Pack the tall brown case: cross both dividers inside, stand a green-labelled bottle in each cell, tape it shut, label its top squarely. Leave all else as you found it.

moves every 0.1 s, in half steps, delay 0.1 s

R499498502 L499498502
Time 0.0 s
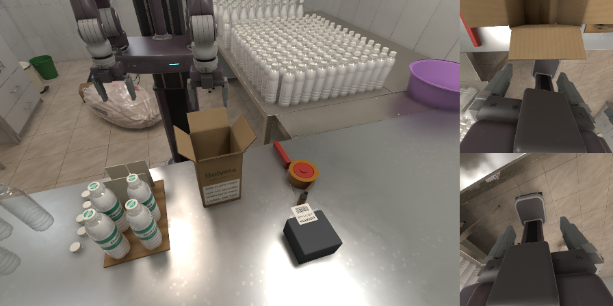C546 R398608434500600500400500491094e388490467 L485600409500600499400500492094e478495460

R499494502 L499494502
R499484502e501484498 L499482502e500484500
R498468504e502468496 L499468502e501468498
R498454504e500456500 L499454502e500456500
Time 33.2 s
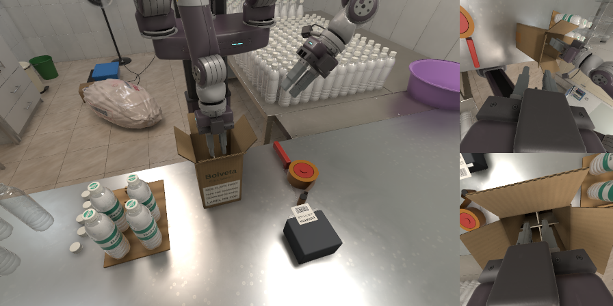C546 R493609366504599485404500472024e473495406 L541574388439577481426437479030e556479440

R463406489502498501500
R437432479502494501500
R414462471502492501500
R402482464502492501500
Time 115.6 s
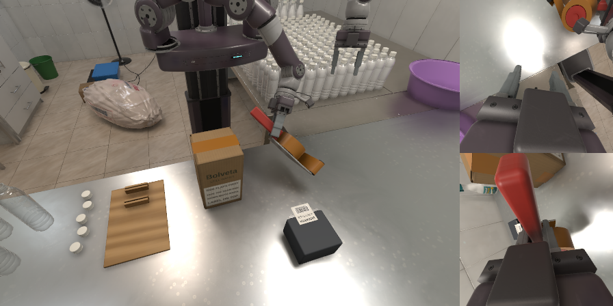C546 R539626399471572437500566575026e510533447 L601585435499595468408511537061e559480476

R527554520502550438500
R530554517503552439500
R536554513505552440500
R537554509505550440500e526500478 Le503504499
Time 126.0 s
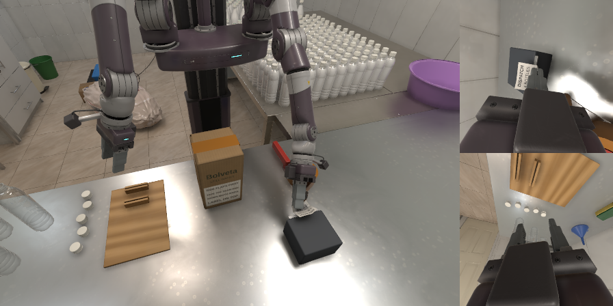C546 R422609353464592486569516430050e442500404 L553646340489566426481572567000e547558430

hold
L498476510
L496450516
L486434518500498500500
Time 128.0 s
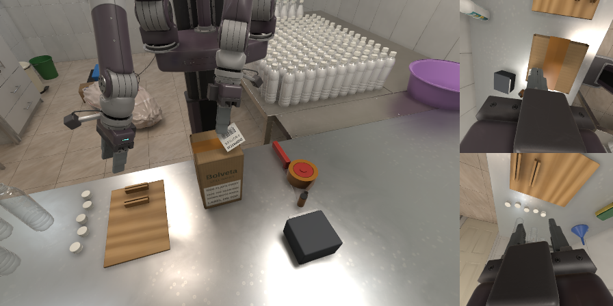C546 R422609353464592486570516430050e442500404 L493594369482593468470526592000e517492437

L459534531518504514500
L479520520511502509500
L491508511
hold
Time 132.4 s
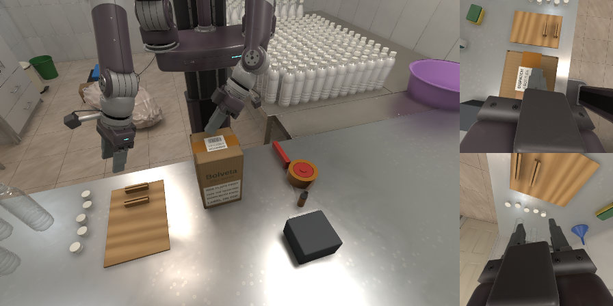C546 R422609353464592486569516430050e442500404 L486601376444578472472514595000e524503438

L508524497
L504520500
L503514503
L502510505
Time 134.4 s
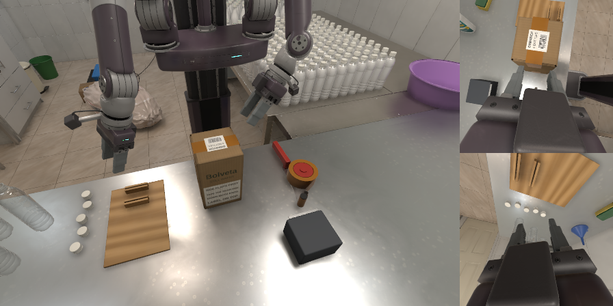C546 R422609353464592486569516430050e442501404 L516594384444578471471515595050e539496444

L528496511
hold
hold
hold
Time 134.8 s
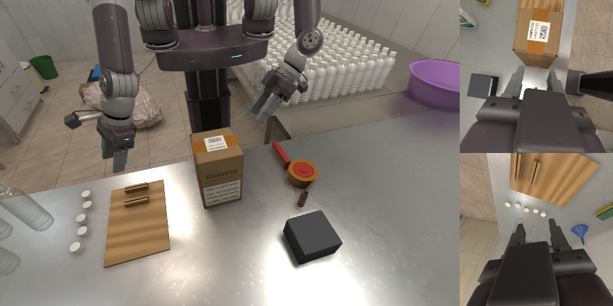C546 R422609353464592486569516430050e442500404 L521593386445578472472514595050e543495445

hold
hold
hold
L498498504
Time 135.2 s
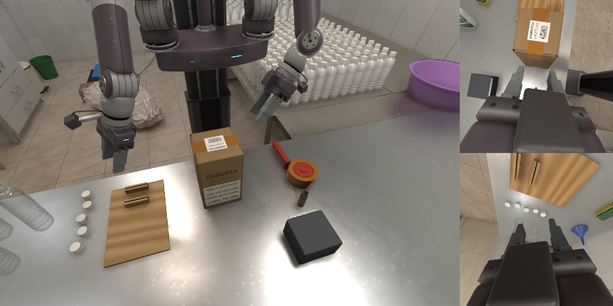C546 R422609353464592486569516430050e442501404 L521594386445578472472514595050e543495445

hold
hold
hold
hold
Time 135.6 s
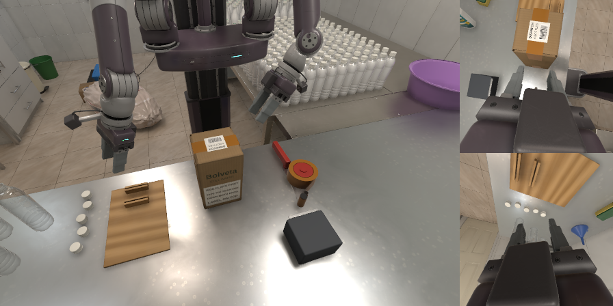C546 R422609353464592486569516430050e442501404 L521594386445578472472514595050e542495445

hold
hold
hold
hold
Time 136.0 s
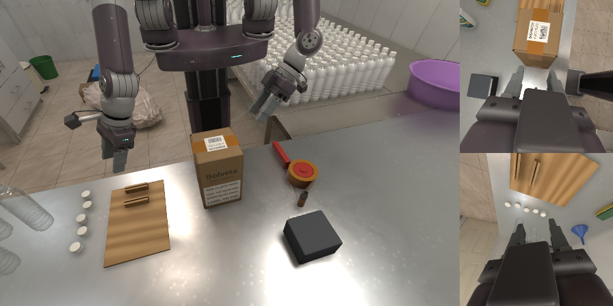C546 R422609353464592486569516430050e442501404 L521594386445578472472514595050e542495445

hold
hold
hold
hold
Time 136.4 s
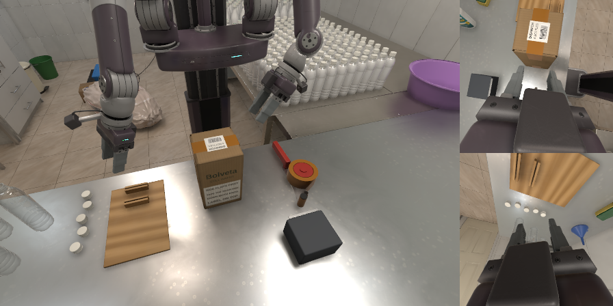C546 R422609353464592486569516430050e442501404 L521594386445578472472514595050e542495445

hold
hold
hold
hold
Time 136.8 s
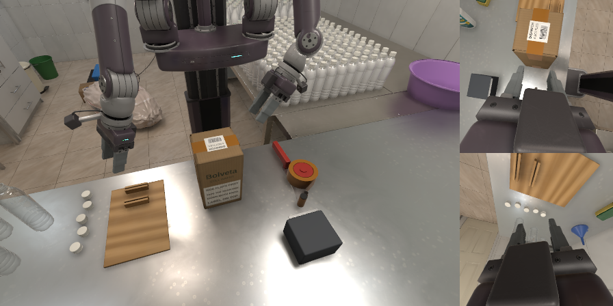C546 R422609353464592486569516430050e442501404 L521594386445578472472514595050e542495445

done
